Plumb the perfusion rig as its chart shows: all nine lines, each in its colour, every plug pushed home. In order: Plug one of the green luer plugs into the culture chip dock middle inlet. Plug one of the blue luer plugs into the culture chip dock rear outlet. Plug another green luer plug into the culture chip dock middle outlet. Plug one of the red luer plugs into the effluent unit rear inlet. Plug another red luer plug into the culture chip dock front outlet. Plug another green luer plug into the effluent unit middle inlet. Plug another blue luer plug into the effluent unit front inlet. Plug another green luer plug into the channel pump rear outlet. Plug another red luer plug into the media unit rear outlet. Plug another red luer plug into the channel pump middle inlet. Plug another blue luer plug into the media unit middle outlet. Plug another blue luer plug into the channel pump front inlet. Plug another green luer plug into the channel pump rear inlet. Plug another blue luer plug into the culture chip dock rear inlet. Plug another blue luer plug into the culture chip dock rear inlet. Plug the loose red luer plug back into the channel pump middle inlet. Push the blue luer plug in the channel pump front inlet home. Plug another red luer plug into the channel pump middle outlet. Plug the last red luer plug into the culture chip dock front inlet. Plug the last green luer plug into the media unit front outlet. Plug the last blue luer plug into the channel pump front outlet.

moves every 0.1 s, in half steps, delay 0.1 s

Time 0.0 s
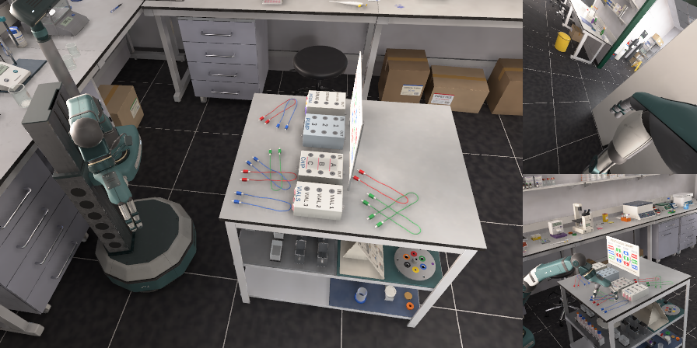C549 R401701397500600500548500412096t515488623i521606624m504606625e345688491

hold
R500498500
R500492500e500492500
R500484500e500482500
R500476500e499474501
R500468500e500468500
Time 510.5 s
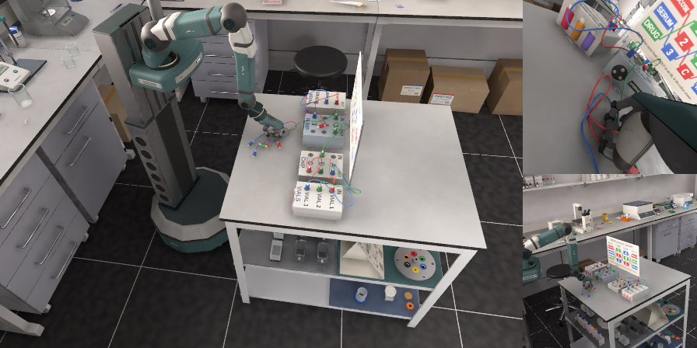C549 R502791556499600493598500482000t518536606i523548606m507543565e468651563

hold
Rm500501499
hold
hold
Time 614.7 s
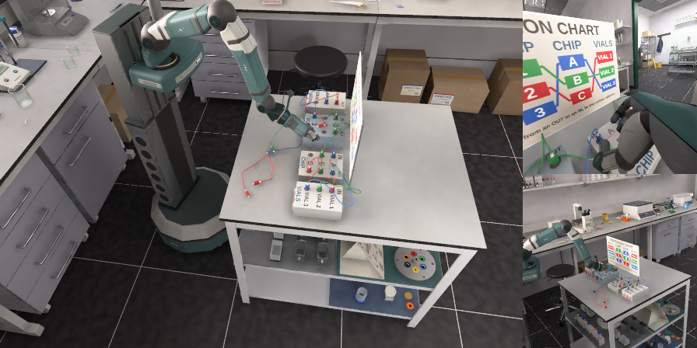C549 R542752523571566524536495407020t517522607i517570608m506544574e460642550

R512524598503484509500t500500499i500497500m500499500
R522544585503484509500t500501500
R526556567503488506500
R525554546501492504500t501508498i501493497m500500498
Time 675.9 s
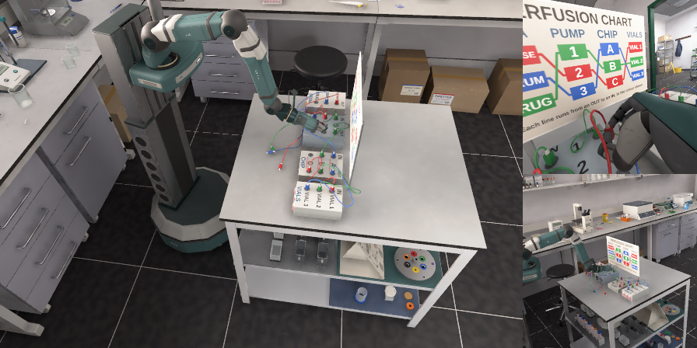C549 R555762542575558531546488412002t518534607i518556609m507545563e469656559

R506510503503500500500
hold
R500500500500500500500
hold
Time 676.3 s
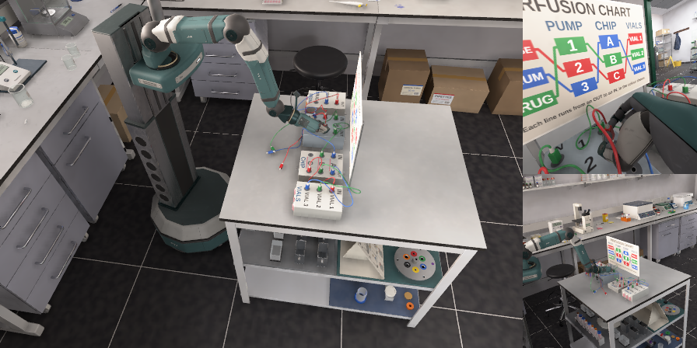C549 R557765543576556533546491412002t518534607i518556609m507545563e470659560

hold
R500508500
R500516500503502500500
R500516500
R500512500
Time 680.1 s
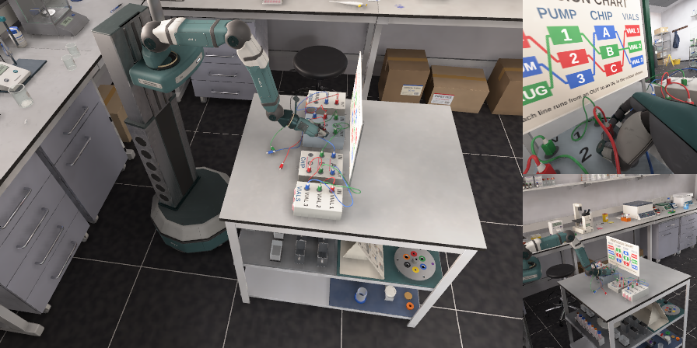C549 R556770543576555533545492411002t520534606i518557609m507545563e471665559

R496512501
R496514501
R496516501
hold
R496518501
R497516503
R497512503
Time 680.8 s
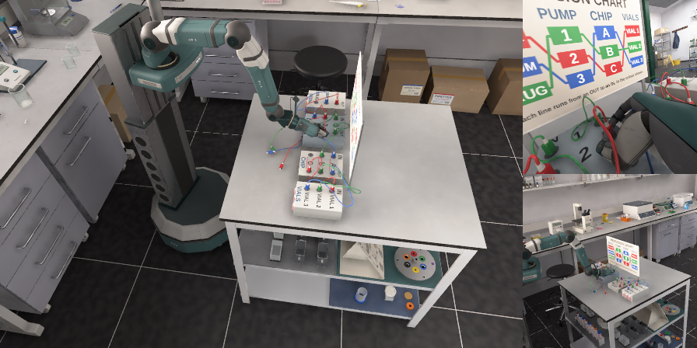C549 R556771543577555533545491411002t520534606i518557608m507545563e471665559

R497506500
hold
hold
R500500500
hold
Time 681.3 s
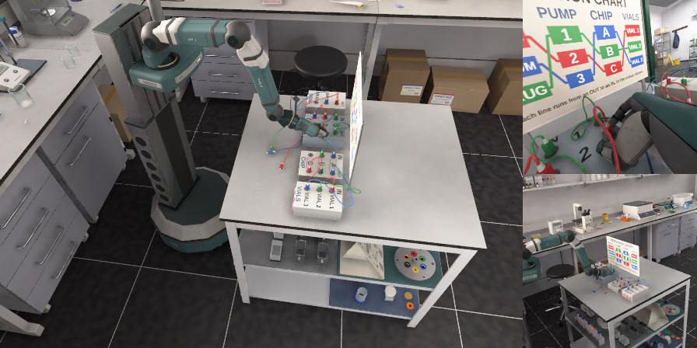C549 R556771543576555533545492411002t520534606i518556609m507545563e471665559

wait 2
Ri504482488
Rt499514493i503486491m500499502
Rt498505497i501497496m500498507
Rt497497500i499506499m499499507
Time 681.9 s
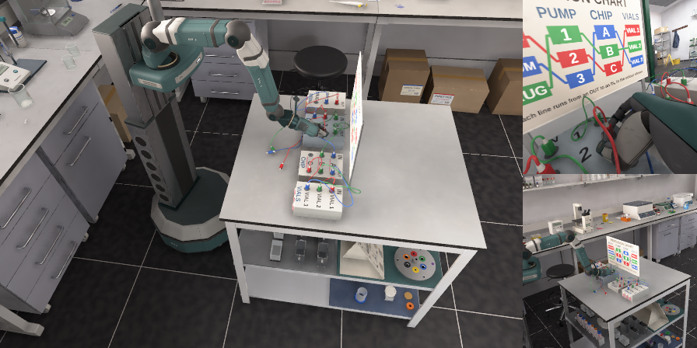C549 R556770543576555533545492411001t520534606i519556609m507544564e471665559

Rt498495501i499508499m499500506
Rt498494502i499508500m500500502
Rt499497500i499504500m500500502
Ri500501500m500500502
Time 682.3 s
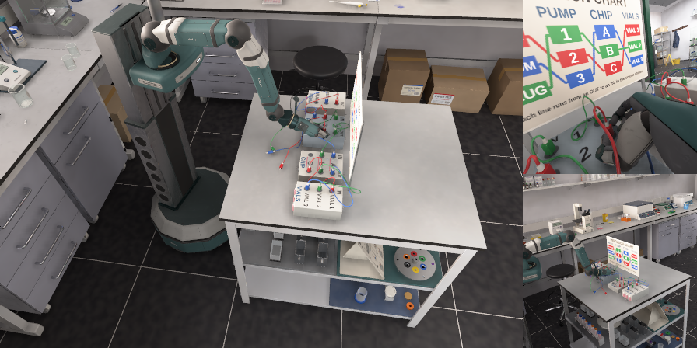C549 R556771543576555533545492411010t517529607i518565607m506544571e471665559

Rm500500503
hold
Rm500500502
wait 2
R494498494t500492500i499507500
R489494486500502500500
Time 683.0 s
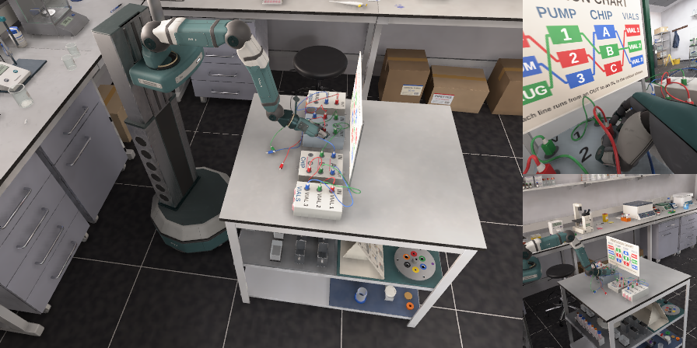C549 R556771543576555533545492411010t517529606i518565608m506543574e471665559

R485484476500504500500
R482478470500506500500t499496500i499504500
R481474463500508500500
R479470456500508500500i500502500
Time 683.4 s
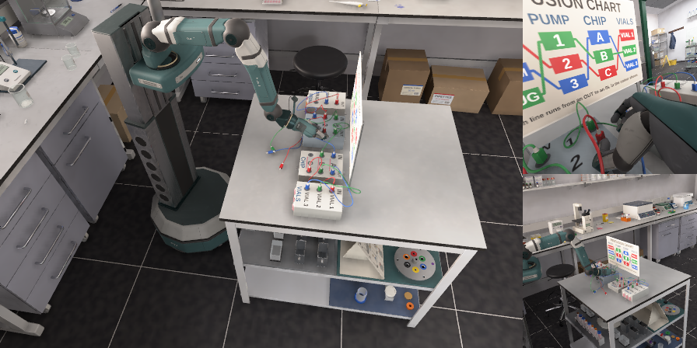C549 R553768539577556531542492410022t517521606i517573608m506543574e469661557

R478468452500510500500
R478466449500510500500
R482472456500508500500
R485482467500506500500
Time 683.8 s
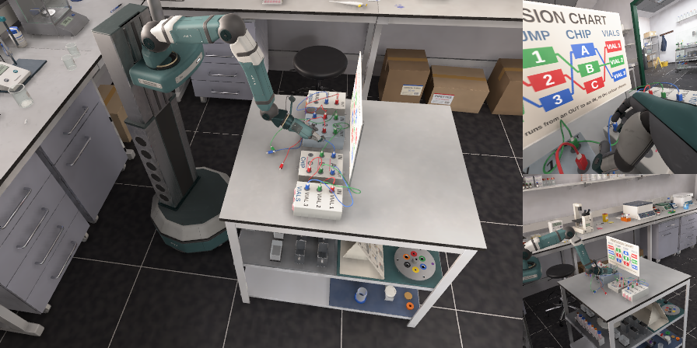C549 R549761529579555526536492407025t516519606i516575608m506543574e466655553

R493490482
hold
hold
hold
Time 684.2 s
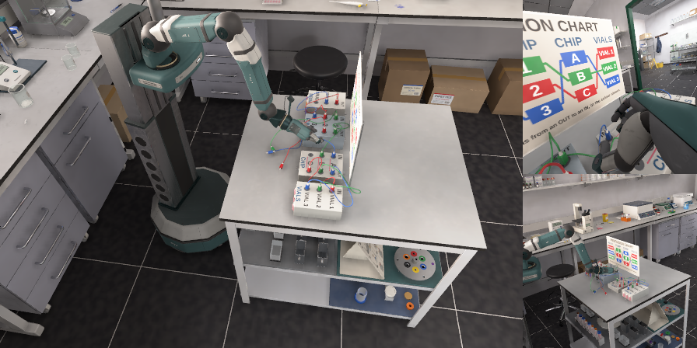C549 R547759524580555524534492406025t516519606i517575608m506543574e465653551

R496492499499500501500t501504500i501495500
R492482497496498504500
R480472494490496510500i500495500
R470468490484494515500t500502500i500497500
R462472487479492521500
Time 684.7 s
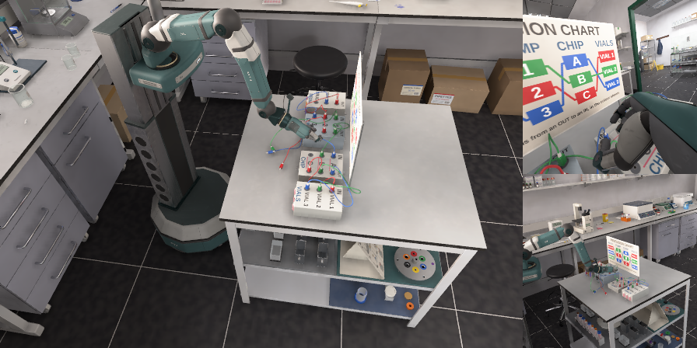C549 R545756523578559523535490407019t517522606i517570608m506543574e463648551

R459478487476490524500t500502500
R456486487476488527500i500497499m500500499
R455494485474486528500t500502500i500499500m500500499
R454500484474486528500t500502499i500497499
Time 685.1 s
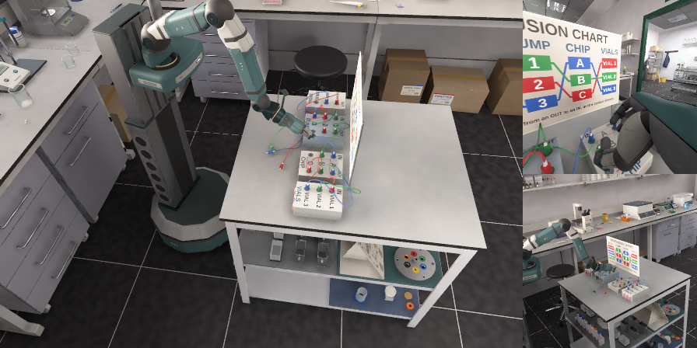C549 R536751520565574517544481412016t517525606i517567607m506543574e458638550

R455506482477486528500t500501500i500501500m500500501
R458510485477484528500m500500501
R458514485477482528500
R458520485478482529500
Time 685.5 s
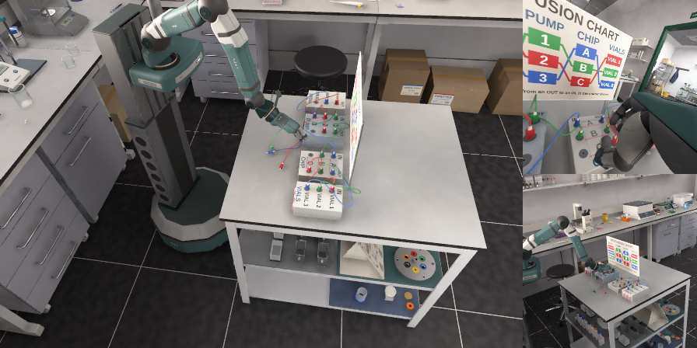C549 R526753517548587508557476422014t517527606i517567607m506543574e454633548

R459524487480482528500
R465528487481480527500
R468532487481478527500
R470538490481478527500
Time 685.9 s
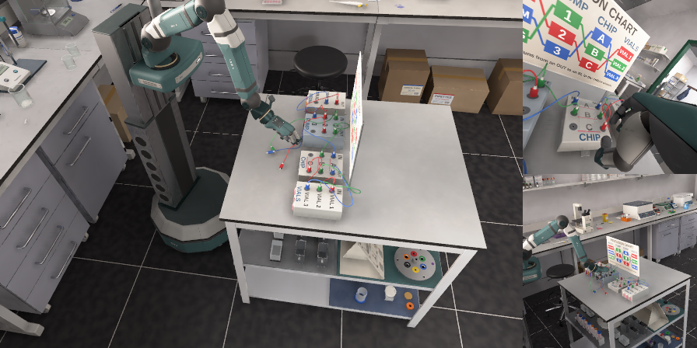C549 R517758514529596499572478434014t517526606i517567607m506543574e452632546

R472540491481476527500
R477542491483476525500
R482544493483474525500
R487548496486474525500
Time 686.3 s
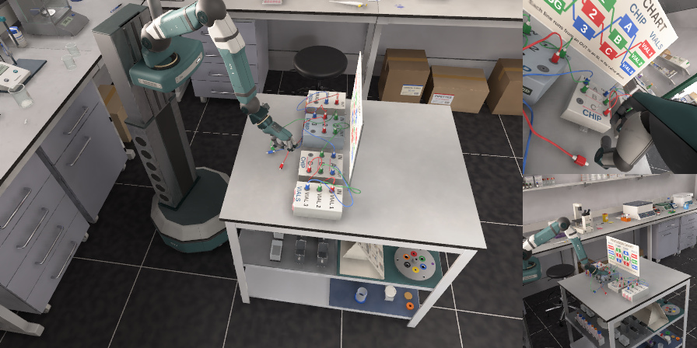C549 R511766511512599490585485450014t517526606i517568607m506543574e453636544

R489548497487474524500
R493546498488476520500
R494544500490478515500
R497536500494486511500
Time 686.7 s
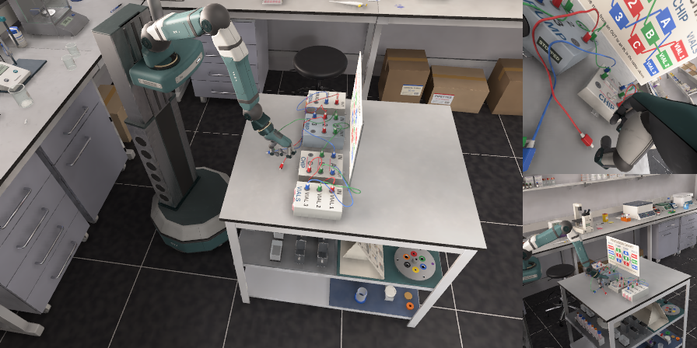C549 R508776510498598480595496468014t517526606i517568607m506543574e456642542

R500524500496492507500
hold
R500502500
hold
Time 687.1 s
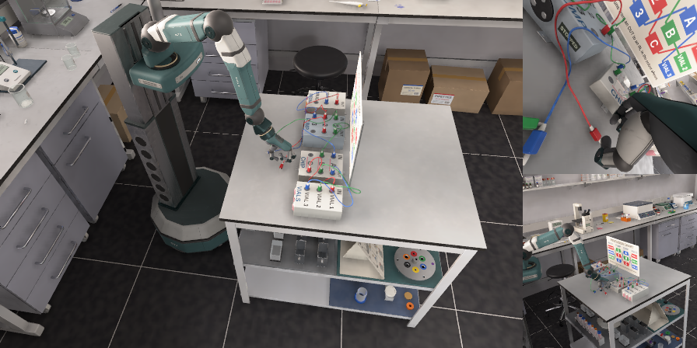C549 R508782510494597476597500475014t517526606i517568607m506543574e457647541

R500500500500500500500
hold
R500502500494494500500
R500506500490490501500
R500510503484484501500
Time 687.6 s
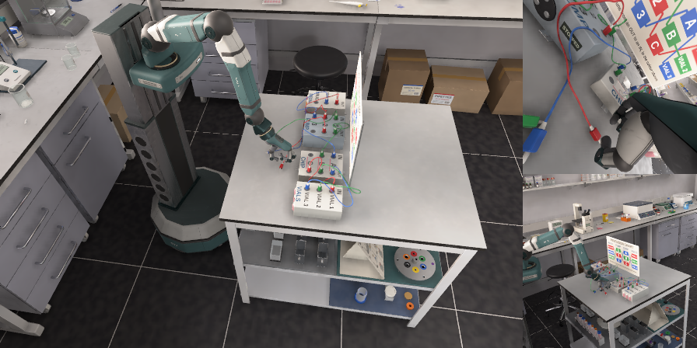C549 R508782510494596474598500478014t517526606i517568607m506543574e457647541

R500512503482478501500
R500514503479476501500
R501514501477476503500
R501514501479478501500
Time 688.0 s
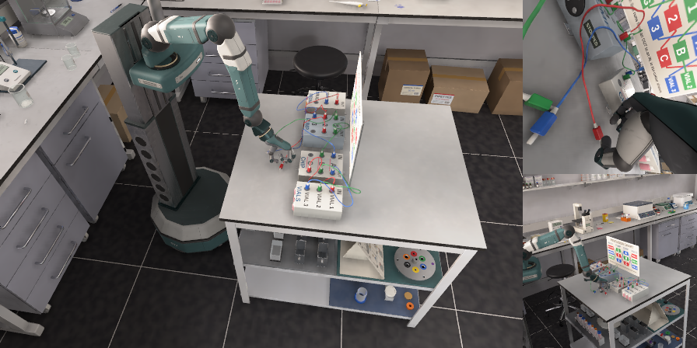C549 R508785510498592460600499493014t517526606i517568607m506543574e459650542

R499516501482482501500
R499518501487488501500
R500520500
R500518500
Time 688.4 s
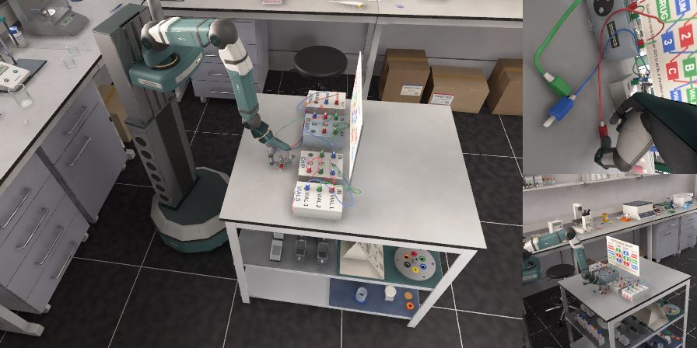C549 R508788510502587450600500504014t517526606i517568607m506543574e460654542

R500514500500500500500
hold
hold
Rt501505500i501496500
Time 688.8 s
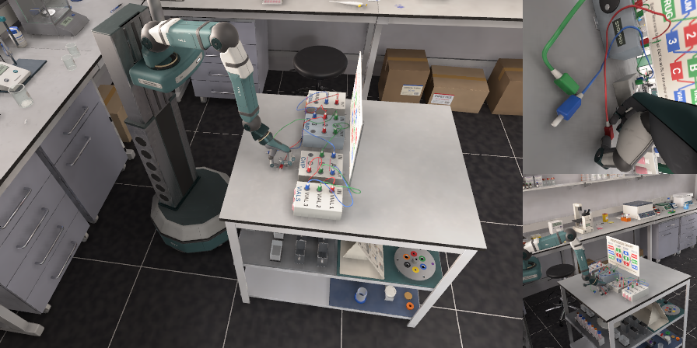C549 R508790510502587450600500505014t517526606i517568607m506543574e461657541

R500500500
Ri500496500
Ri500496501
Rt500501500i500496501
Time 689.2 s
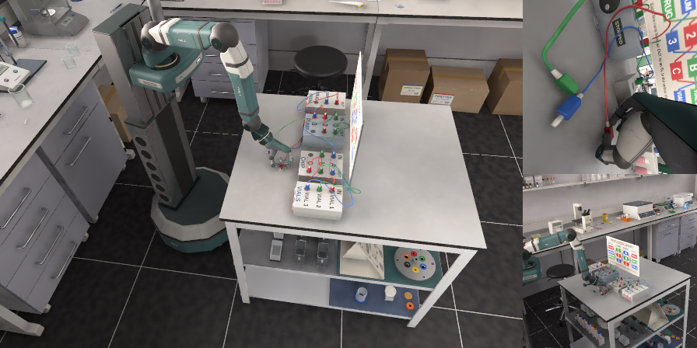C549 R508790510502587450600500504007t518531606i518563607m506543574e461657541

Rt500502500i501495500
Rt500503500i501495500
Rt500503500i501495500
Rt500501499i500498499
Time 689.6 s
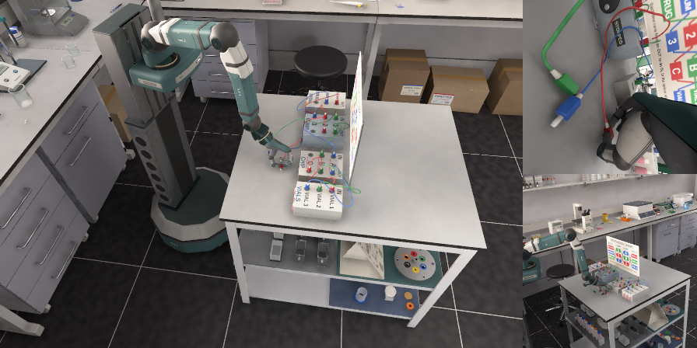C549 R508790510502587450600500504003t518533607i519558608m506543574e461657541

Rt501508495i501492495m500500497
Rt502514491i502487491
Rt502511494i502490494m500500497
Rt501506497i500494497m500500497
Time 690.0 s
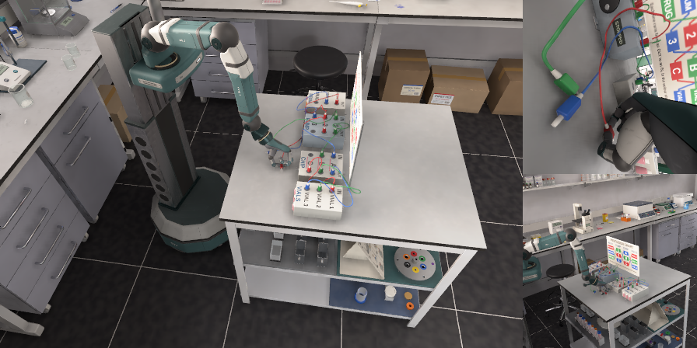C549 R508790510502587450600500504001t518534606i521557607m506543572e461657541

Rt501507496m500500497
Rt501505497i500495497m500500497
Rm500500497
Rm500500497
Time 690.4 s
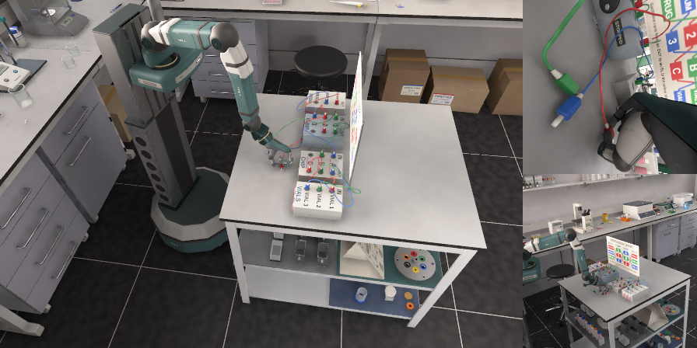C549 R508790510502587450600500504001t518534606i519557607m506544568e461657541

Rm500500497
Rt501506497i502493497m500500497
R500498500t501507496i501493497m500501498
R500490500501502499500
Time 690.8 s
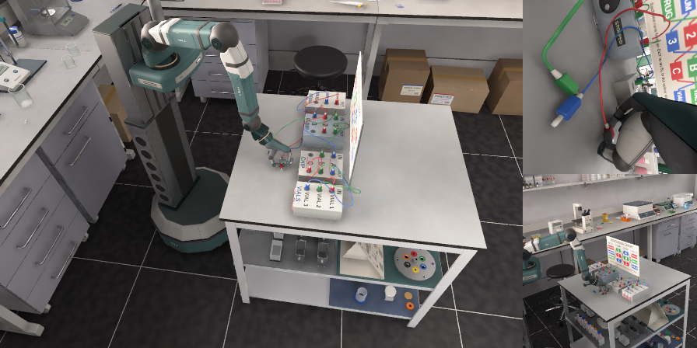C549 R508790510502587450600500504001t518534606i519557607m506544564e461657541

R500480500503504497500
R501466499507510493500
R503458500511516489500
R504456499517522483500
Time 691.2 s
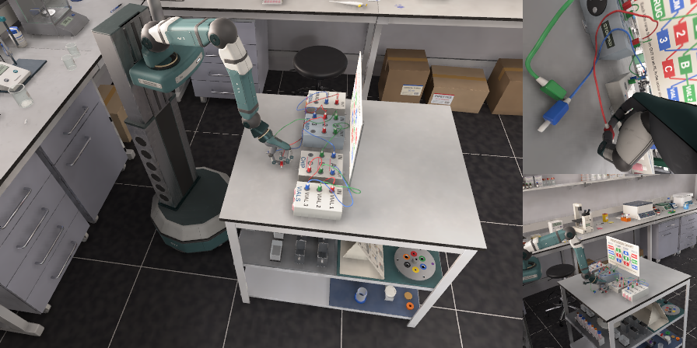C549 R508785510503588453600496499001t518534606i519557607m506544564e460653542

R506460500520526480500
R507462499520526480500
R510462499520526480500
R511462500523526480500
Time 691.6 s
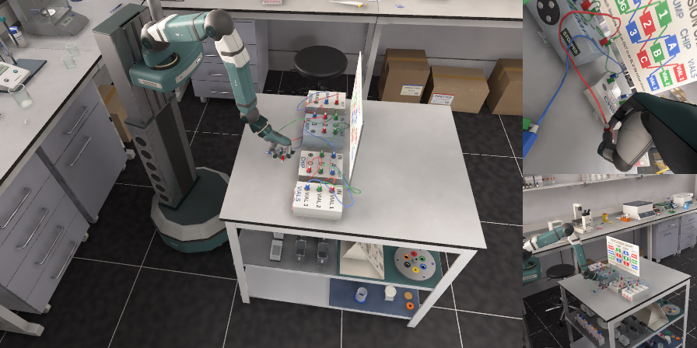C549 R510777510508593465597484480001t518534606i519557607m506544564e458647542

R514462503523526480500
R517464503521524479500
R520468503523524478500
R523470503523524478500
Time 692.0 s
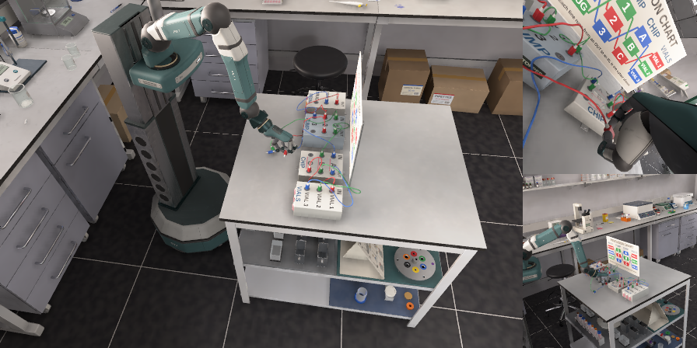C549 R513769511517596479588475460001t518534606i518557607m506544564e456641543

R524470505523522478500
R527474505523520478500
R530478507524520479500
R532482507526520478500
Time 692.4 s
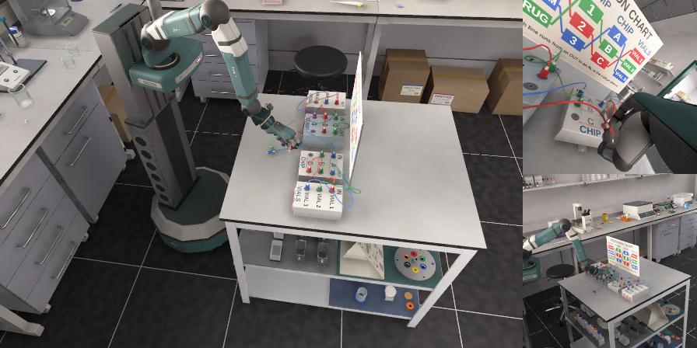C549 R519763512530595491576471442002t518534606i518557608m506544564e455639545

R534486506526520478500
R535492508526520478500t501508496i502492496m500501499
R537498509526518478500t501510495i502490495
R537504509526518478500t501512494i502489494
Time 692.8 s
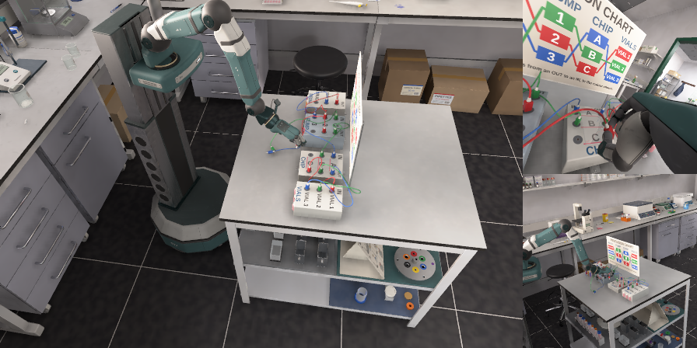C549 R527761515544590504562473426002t518534606i519557608m506545563e457640546

R534510509527518476500t501510495i501490495
R532516507527518476500t501512494i502489494
R530524507529518478500t501510495i502490495
R527528507527516479500t501509495i502491495
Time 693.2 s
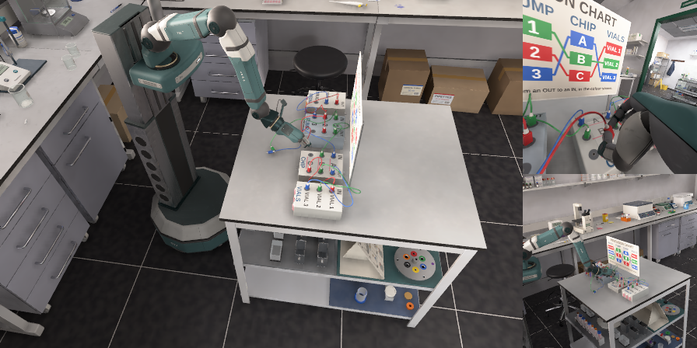C549 R535763517559579514548479414002t518534606i518557608m506545563e460646547

R523534506526516478500t501510495i502490495
R516538502524516479500i501491495
R510538502520514483500t501509496i501492496
R504530501514508489500t501508496i501493496
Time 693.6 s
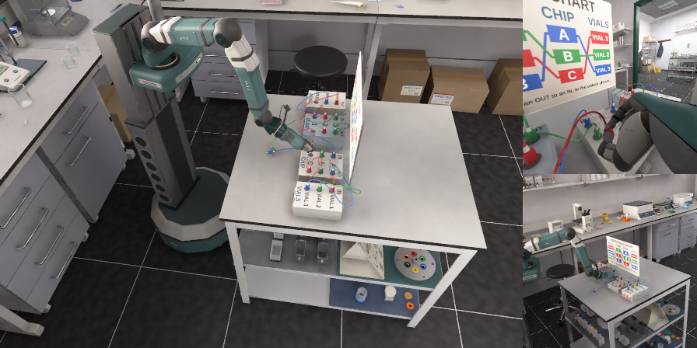C549 R540771518573565521534491406002t517534606i518557608m506545563e464658546

R501522501
R501510499503502497500
hold
hold
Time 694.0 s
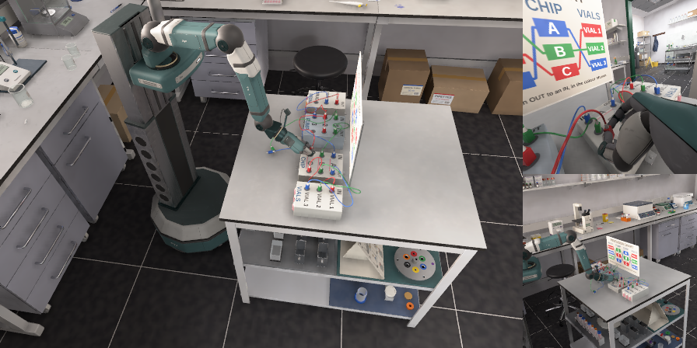C549 R540773518575562521532494405002t517534606i518557608m506545563e465661546

hold
R499502499
R500506500
hold
hold
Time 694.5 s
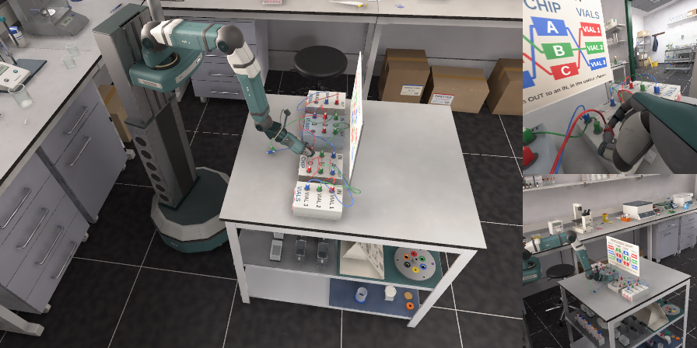C549 R540774518575562521532494405002t517534606i518557608m506545563e465662546

hold
R501506499501500501500
R501512499503502503500
R501514499
R500510500501500501500
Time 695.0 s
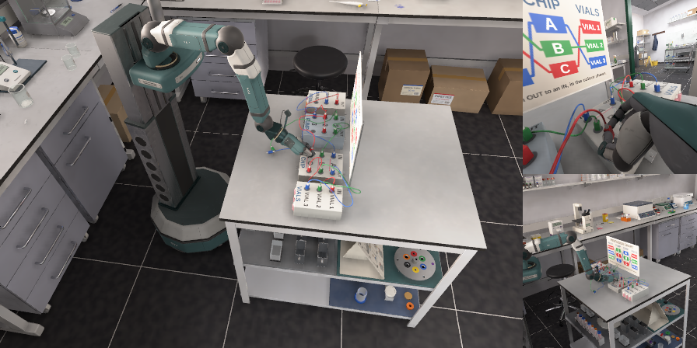C549 R541775518575563522532495405002t517534606i518557608m506545563e465663546

hold
R499504501
R499504501t502509495i502491495
R499504504t502511494i502490494
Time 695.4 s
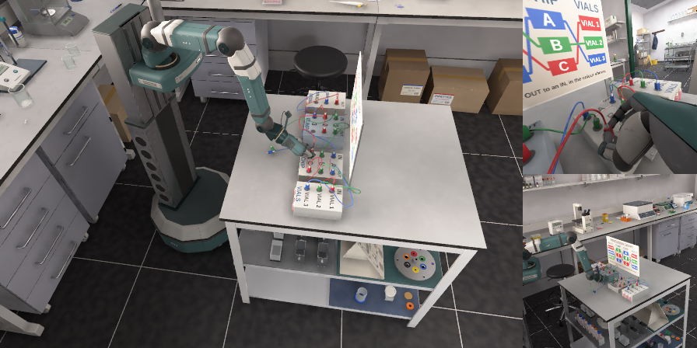C549 R541777518574563522532496405002t517534606i518557608m506545563e465664546

R497504503t502513493i503488493
R494504500t502514492i503487492
R496504499t502516491i503485491
R499506496i503484490
